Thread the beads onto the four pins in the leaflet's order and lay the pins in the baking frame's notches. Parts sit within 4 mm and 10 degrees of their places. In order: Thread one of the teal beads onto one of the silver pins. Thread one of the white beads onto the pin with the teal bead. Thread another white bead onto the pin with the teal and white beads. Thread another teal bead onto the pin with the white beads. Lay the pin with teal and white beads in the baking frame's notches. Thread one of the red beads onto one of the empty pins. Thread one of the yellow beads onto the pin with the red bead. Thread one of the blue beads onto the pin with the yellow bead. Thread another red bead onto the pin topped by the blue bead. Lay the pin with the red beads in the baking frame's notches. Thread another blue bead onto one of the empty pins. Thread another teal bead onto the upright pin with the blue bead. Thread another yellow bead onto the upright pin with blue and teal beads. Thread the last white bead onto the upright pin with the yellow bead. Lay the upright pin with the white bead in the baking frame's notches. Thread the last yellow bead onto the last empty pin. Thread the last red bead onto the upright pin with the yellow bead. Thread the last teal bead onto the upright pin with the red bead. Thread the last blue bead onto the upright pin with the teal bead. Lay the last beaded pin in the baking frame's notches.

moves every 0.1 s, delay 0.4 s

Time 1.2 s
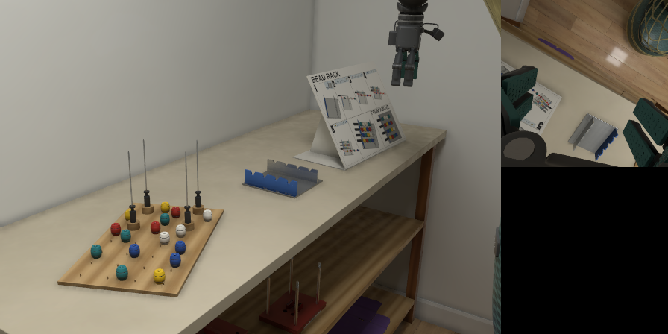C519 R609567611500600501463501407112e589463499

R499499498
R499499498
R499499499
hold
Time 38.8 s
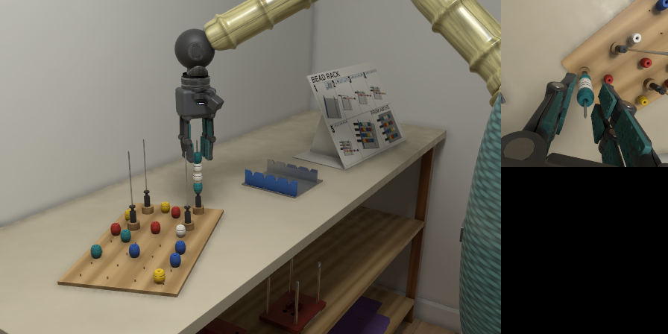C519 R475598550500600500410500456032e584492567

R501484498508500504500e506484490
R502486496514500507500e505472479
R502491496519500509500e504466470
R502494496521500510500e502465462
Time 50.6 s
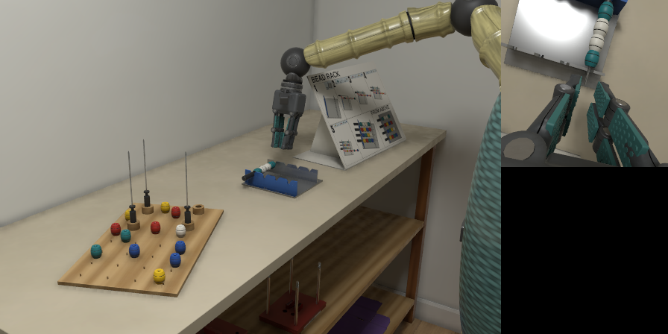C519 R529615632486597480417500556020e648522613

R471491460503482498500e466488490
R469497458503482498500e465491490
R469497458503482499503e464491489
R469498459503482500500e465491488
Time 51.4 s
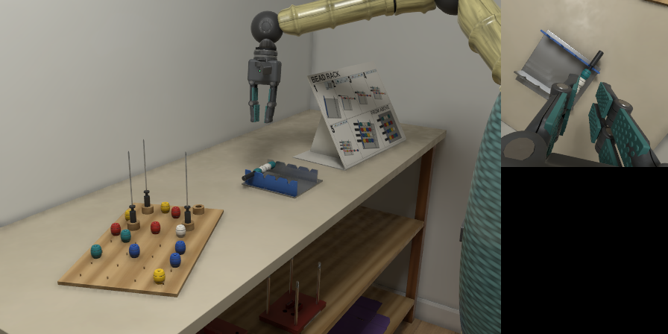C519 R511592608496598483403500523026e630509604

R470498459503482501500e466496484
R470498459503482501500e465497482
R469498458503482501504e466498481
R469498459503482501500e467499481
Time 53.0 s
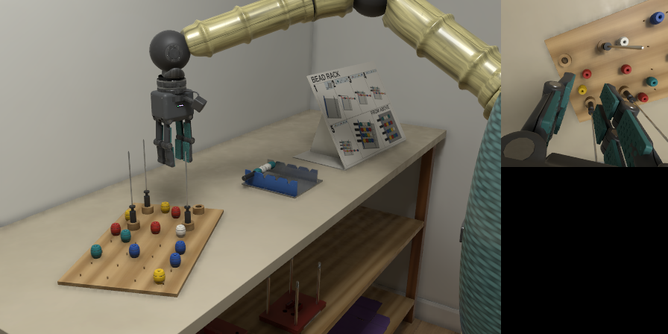C519 R462601543501600501429501429036e574510575

hold
R500512500
R500525500
R500538500e492518504
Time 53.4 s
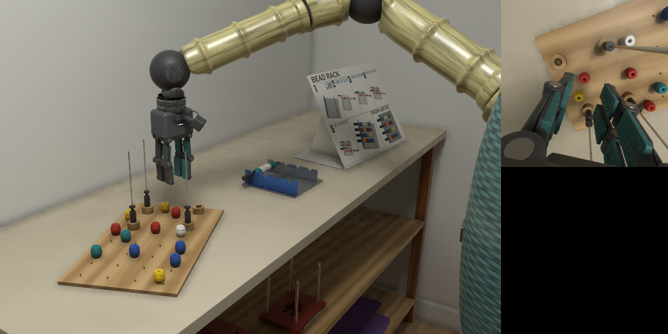C519 R462609543500600501430500429036e572513575

R501543500e491522506
R501536500
R500523499
R500511499
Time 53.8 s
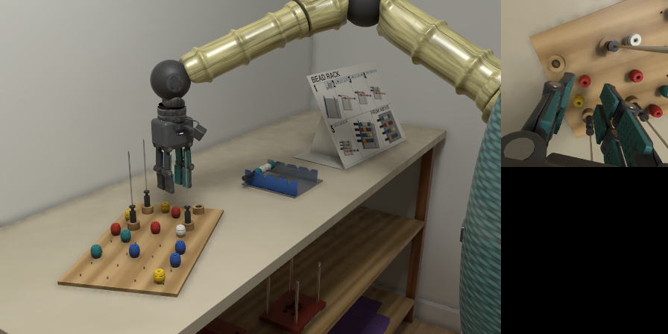C519 R462616543500600501430500429036e571515575

R500505499
R500501500
hold
R500499500500500500464
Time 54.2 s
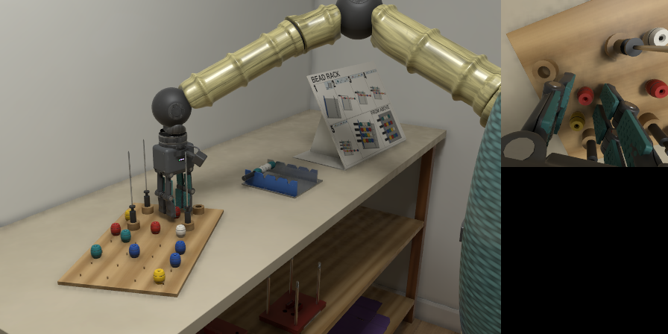C519 R462630543500600500430500429036e567522577

hold
hold
hold
R500500499
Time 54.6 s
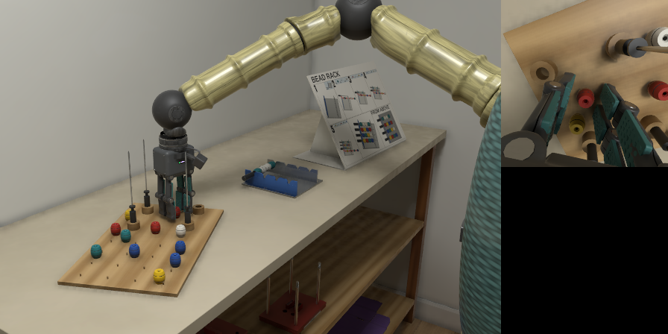C519 R462631543500600501430500429036e567523576

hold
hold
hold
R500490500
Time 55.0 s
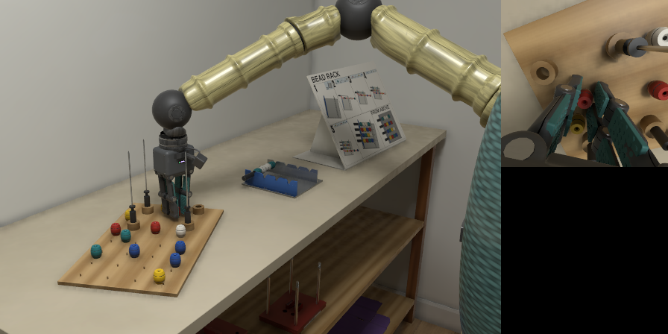C519 R462631543500600500430500429018e567523577

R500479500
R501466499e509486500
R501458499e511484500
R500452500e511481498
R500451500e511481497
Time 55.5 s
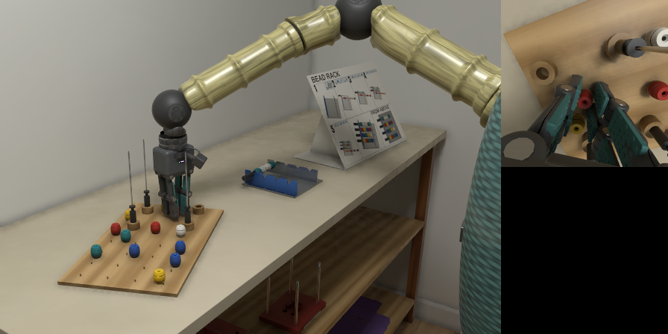C519 R462629543500600500430500429018e567522576

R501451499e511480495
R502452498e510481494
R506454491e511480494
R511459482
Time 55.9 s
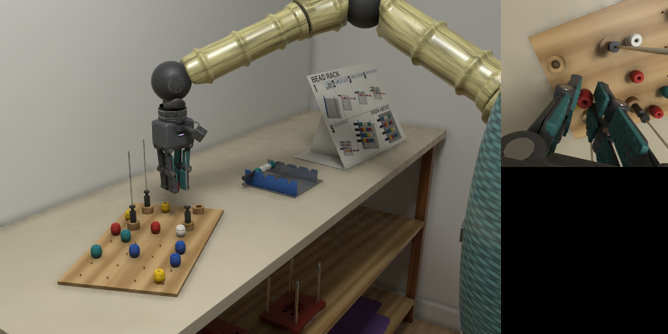C519 R462612543500600500430500429018e571515576

R517466475
R519473472
R516481477e509487496
R511488484
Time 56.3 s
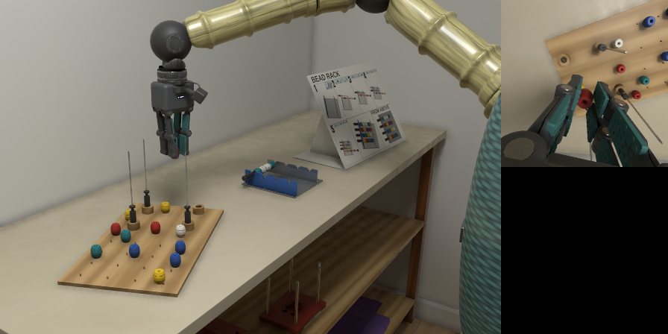C519 R463592541500600500430500429018e576506574

R505495493
R501498497
hold
hold
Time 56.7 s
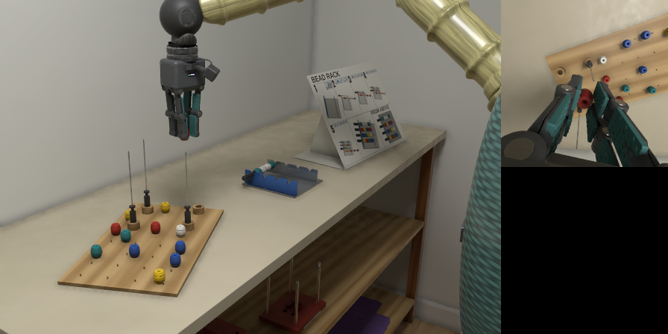C519 R471579531499600501430500429018e582497571

R498509497
R497518495
R497520496
R498519498e494508503
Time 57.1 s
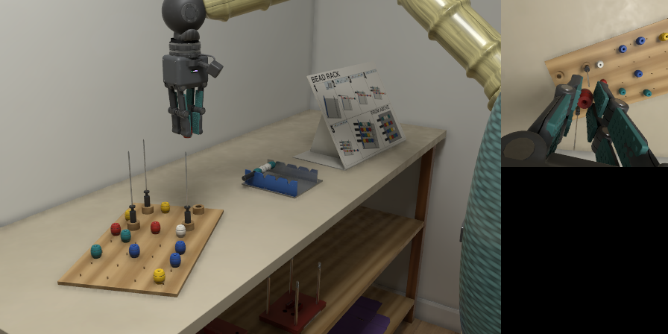C519 R472578529500600500430500429018e583496570

R500524500e494511506
R500533501e493513505
R500542500e490515504
R500545499e489517504
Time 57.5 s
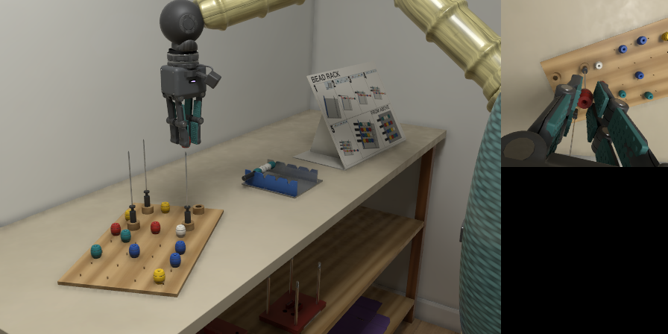C519 R471584527500600501430500429018e580497570

R499537500
R500527500500500500518
R501513499
R501504499
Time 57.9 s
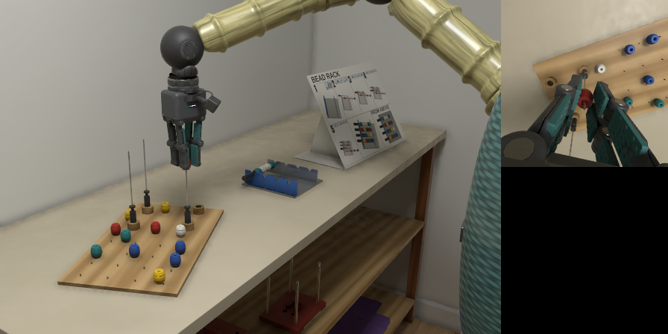C519 R471598527500600500430500429018e577503572

R500500500
hold
hold
hold
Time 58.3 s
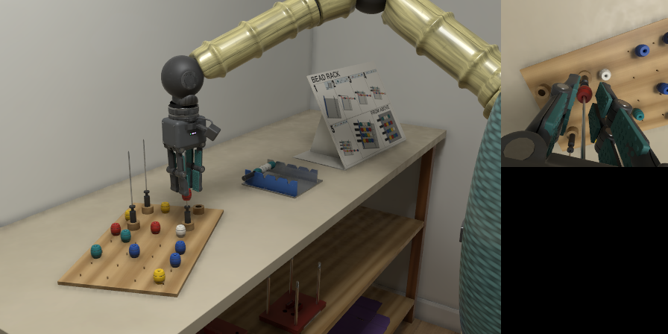C519 R471610527500600500430501429033e573507572

hold
hold
hold
hold
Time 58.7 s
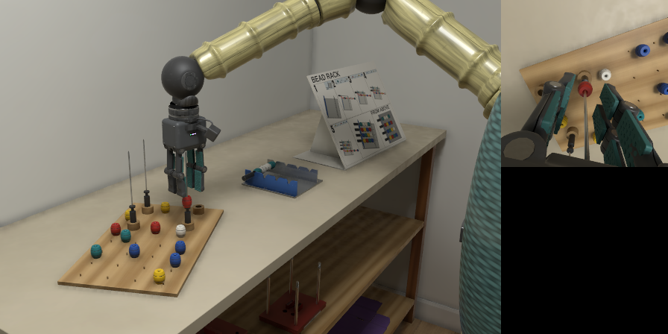C519 R471610527500600500430500429036e573507572

R500489500
R500476500e507492501
R501461499e511487500
R501452499e513483497
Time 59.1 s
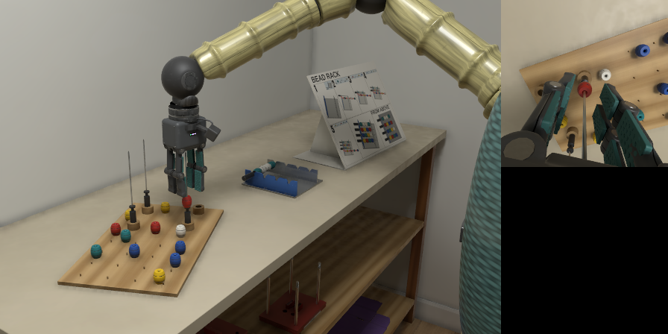C519 R471610527500600500430500429036e573507572

R500449499e513482495
R499451498e510484494
R499465492
R498482484
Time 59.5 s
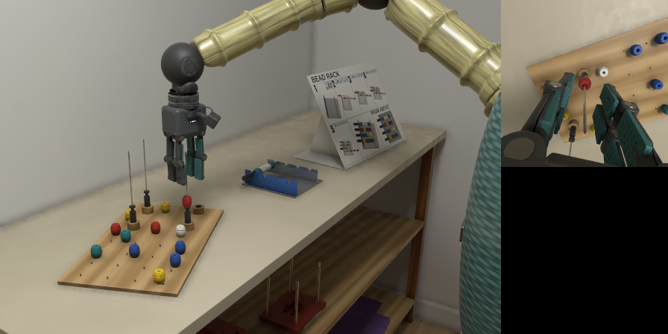C519 R471601527500600500430500429036e576504572

R497502471
R495517461e483501484
R495525456e478505482
R494527454e477505479
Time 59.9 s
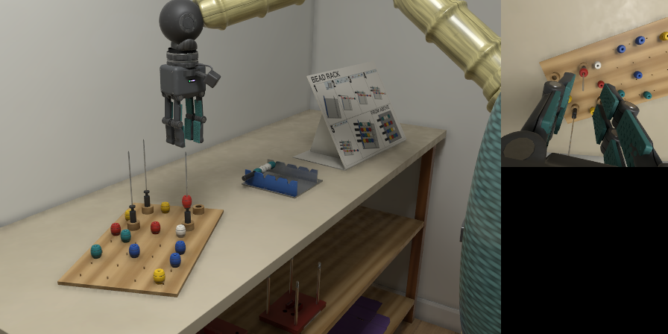C519 R471581526500600500430500429036e580497569

R495527454e477506477
R495526453e477506476
R495526453e476507475
R495526454e476508474
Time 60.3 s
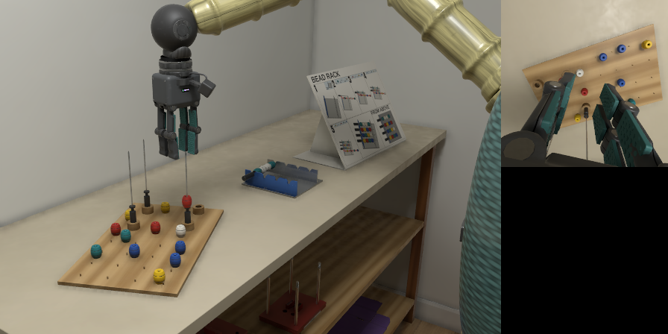C519 R469586511500600501430501429036e573497562

R495526454e477509473
R495525457
R496519466
R498512478
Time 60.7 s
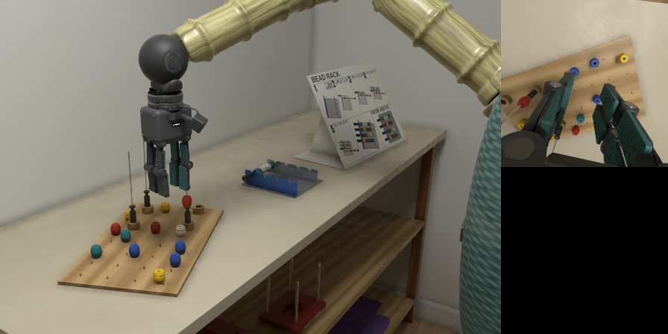C519 R467597491500600501430501429036e563499551

R499505489
hold
R500500500
hold
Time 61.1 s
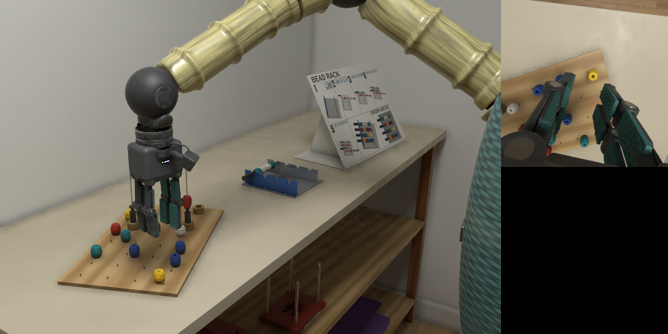C519 R465608473501600501430501429036e554503539

R500502500
R500512500e497508503
R500524500
R500537501
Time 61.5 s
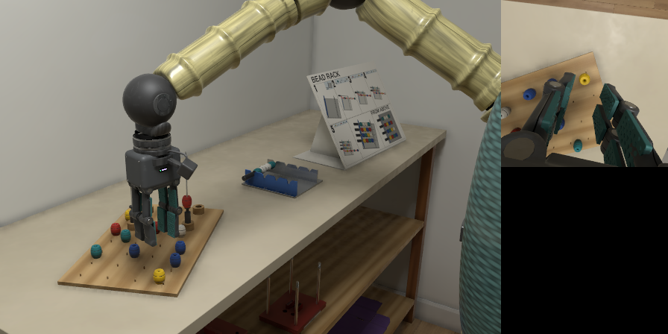C519 R464609470500600501430500429036e552503537

R499542501e487519500
R500535500
R500524500
R501512500
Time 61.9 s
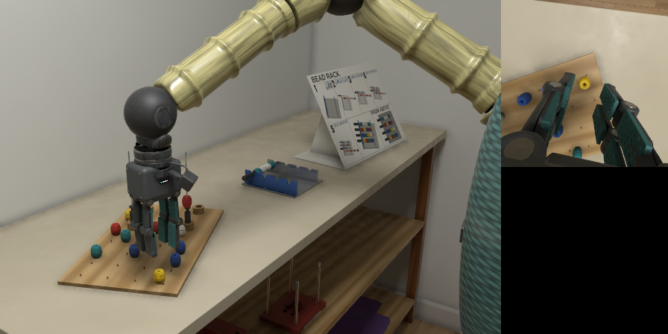C519 R464617470500600500430500429036e551506537

R501504499
hold
hold
R500500500499500500464
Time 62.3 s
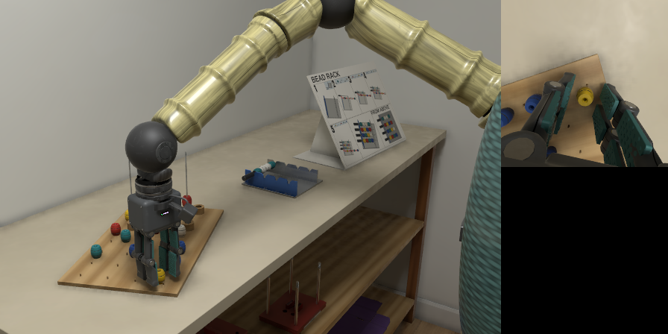C519 R464630471500600500430501429036e546513536

hold
hold
hold
hold
hold
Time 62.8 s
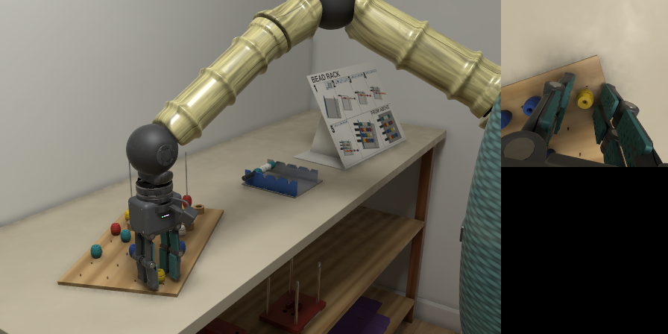C519 R464631470500600500430500429032e546513537

R500489500
R500477500
R501464502e511485504
R502457506e515482507
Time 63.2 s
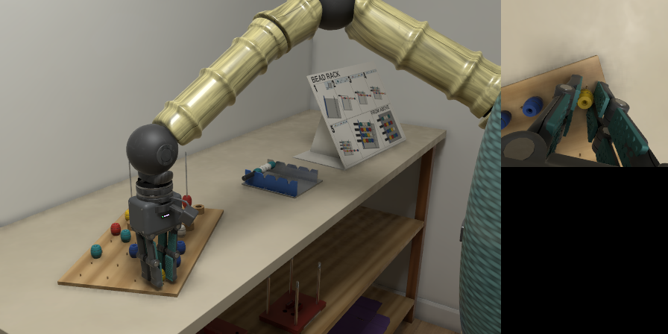C519 R464631470500600500430500429019e546514537

R502455515500501500500e519480512
R503457524500502500500e520482516
R505464534500503499500e522485521
R505471540500503499500e522488524
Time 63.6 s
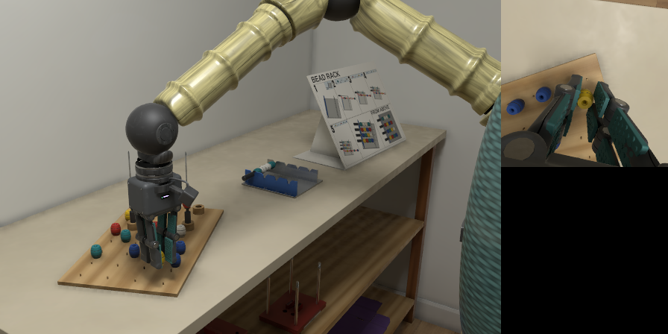C519 R464619471500600500430500429019e549509537

R505475543500503500500e522491525
R506476544501504500500e523491524
R506477544501504500500e523492523
R506477544501504499500e522494522
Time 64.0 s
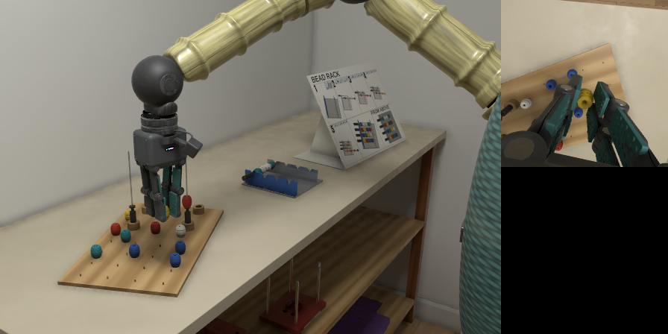C519 R466602483500600499427500431019e558501545

R505477545500504499500e522495521
R505477545500504500500e523494520
R506477543500504500500e521495518
R506479540501503500500e519497516
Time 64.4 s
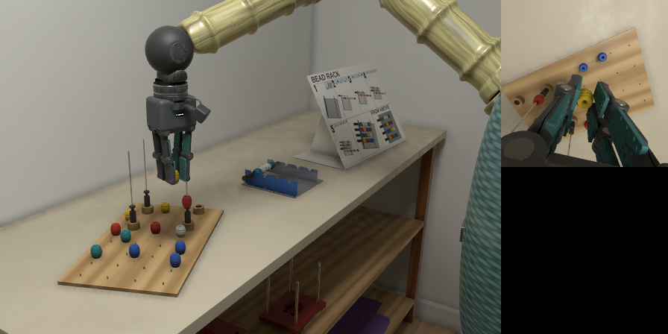C519 R469592502500600500424500435019e568497556

R503483531501502500500
R502489521501502500500
R501495510
hold
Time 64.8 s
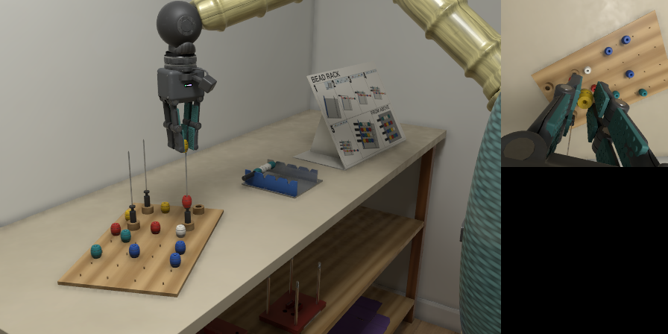C519 R471582521500600499420499440019e578495565

hold
R500500499
R500501499
R499509496
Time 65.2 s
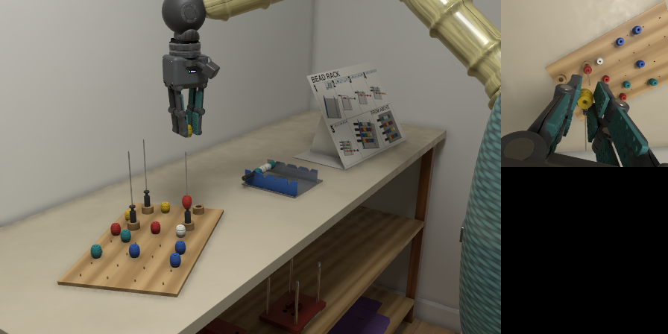C519 R472578529500600500419500442019e583494569

R498518494
R497520495e492508502
R499518497
R500523499
R500532500
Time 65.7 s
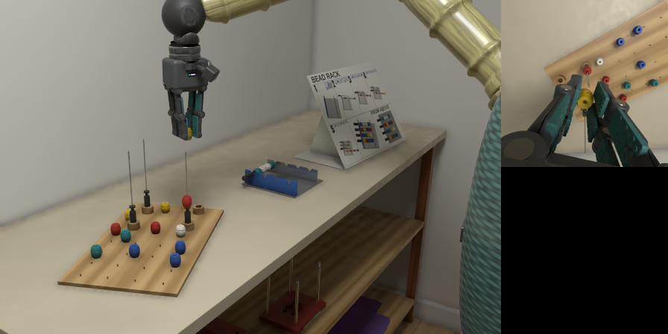C519 R472581528500600500419500442019e582494568

R499542500e489517505
R499545500e488520506
R500538500
R501527499499500500517
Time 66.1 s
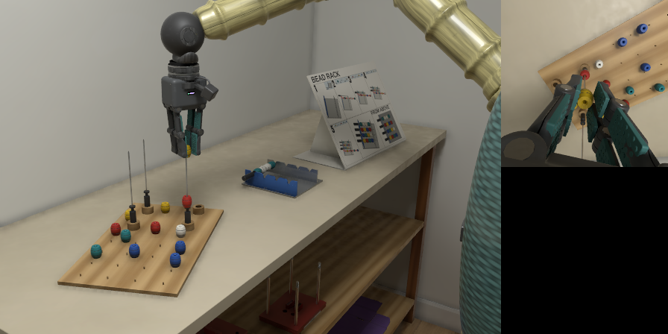C519 R471590528500600501419500442019e579497569

R501513499
R500504500
hold
hold
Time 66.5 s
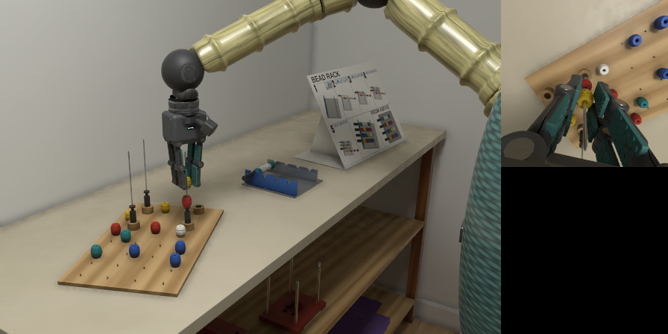C519 R471608528500600500419500442019e574504570

hold
R500500500
hold
hold
R500490500
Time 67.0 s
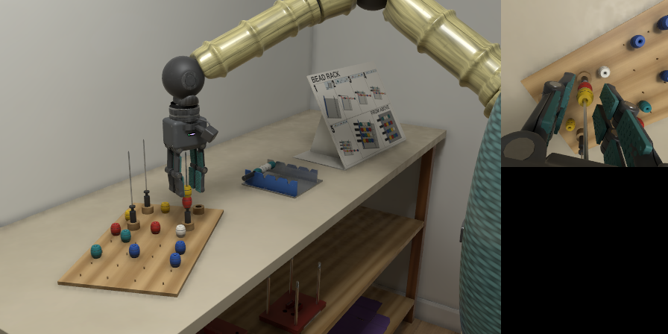C519 R471610527500600500419500442036e574505570

R500478500e506491499
R500463499e510486498
R501455498e512484497
R500452498501501500500e512483495
R500456496e509485493
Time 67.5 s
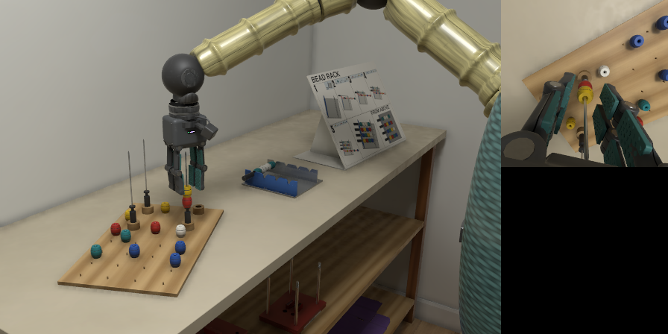C519 R471607528500600500419500442036e574505570

R500467486500502500500
R500482475500504499500
R498495463500506499500
R497505455500508500500e486492476
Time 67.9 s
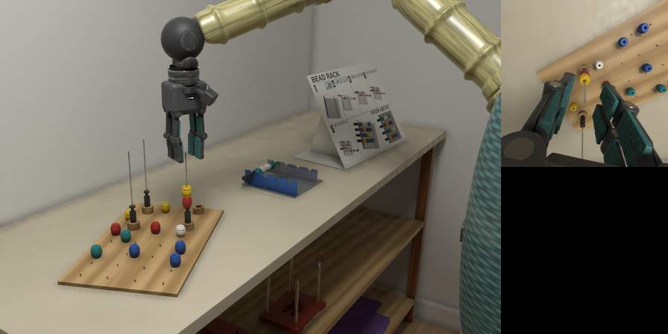C519 R471588527500600500418500442036e579498569

R498511454500508500500e484496477
R499514459500507500500e485498478
R500525472500505500500e486503485
R500536485499503500500e486509494
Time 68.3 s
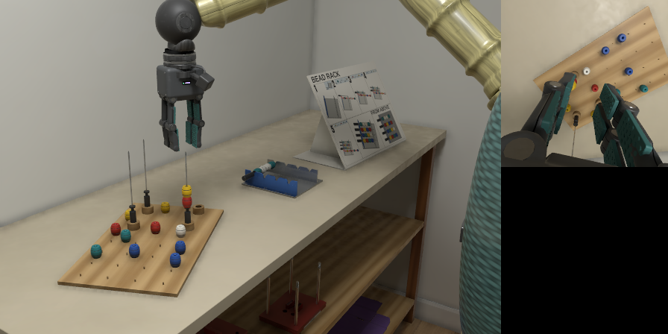C519 R471582515500600500414500448036e578492562

R499544494e485514500
R500545499e486516502
R501536500e489514502
R500523500e493509501
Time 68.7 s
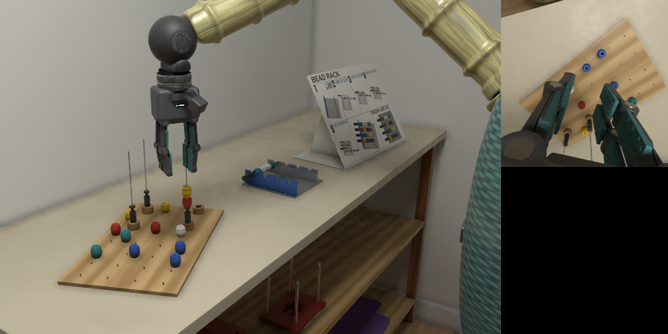C519 R470590500500600501410501456036e571492553

R500511500e497504500
Re499501500
hold
hold
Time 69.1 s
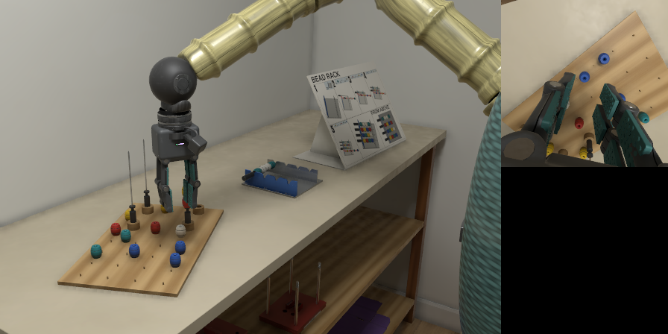C519 R470607499500600500410500457036e565498553

R501512500
R501525499e492510500
R500538499e487516500
R499542500e485518499
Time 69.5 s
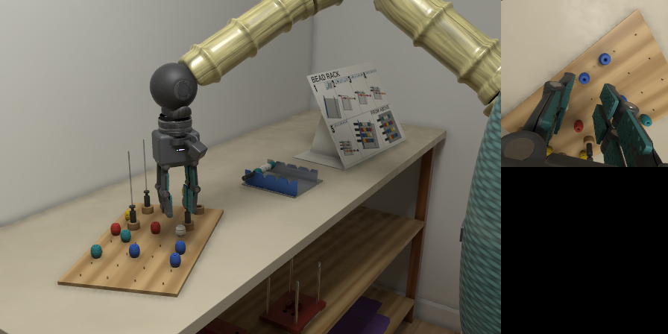C519 R470609499500600500410500457036e565499553

R500536500e488516499
R500523500e492511499
R501511500e496505500
R501503500e499501500
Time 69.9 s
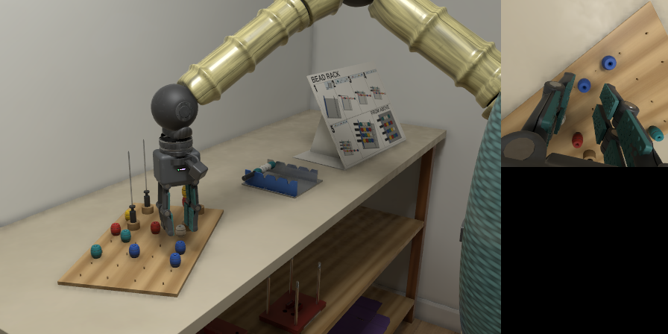C519 R470622499500600500410500457036e561503553

hold
R500500500
R500500500500500500464
hold
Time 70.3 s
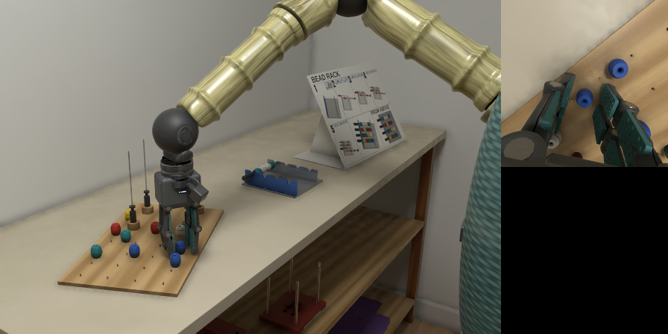C519 R470630499500600500410500457036e557508552

hold
hold
hold
hold
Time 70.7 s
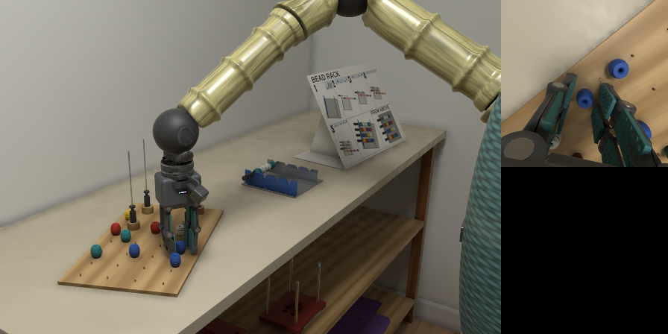C519 R470631499500600500410500457022e557508552

R500489499
R500476499e508489501
R500461500e513483502
R500452501500501500500e517480502
R501448505500503500500e520479503
R502449511500505500500e521480504
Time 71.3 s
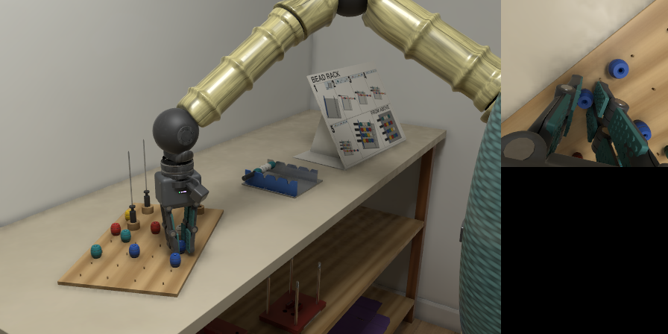C519 R470629499500600500410500457018e558507552

R501453519500508500500e521481506
R502458527500511499500e521483508
R502464534500514499500e522486509
R502468537500516500500e522488509
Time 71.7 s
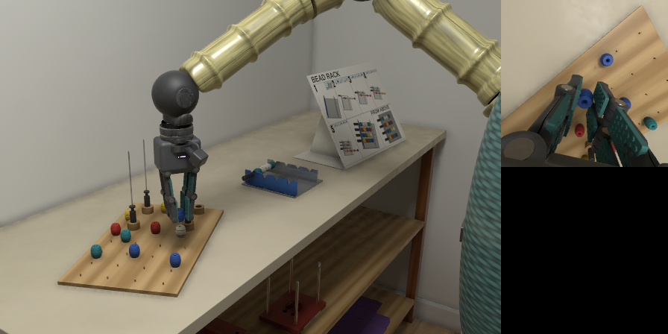C519 R471610500500600500409500459018e565499553

R503471537500516500500e520489509
R503472536501515500500e518489507
R502478529501512499500e514492505
R501485518501508499500e508495502
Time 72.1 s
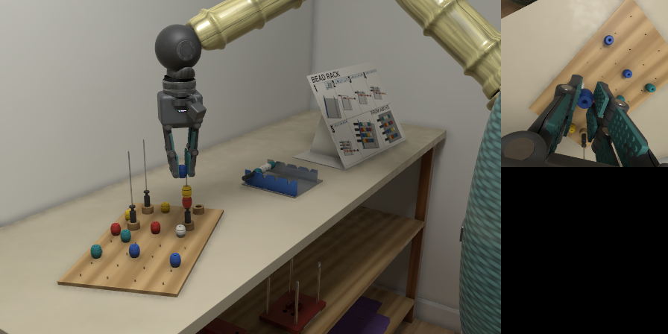C519 R471591511500600500404500474018e575491557

R500493509501505500500
hold
R501500500500500500500
hold
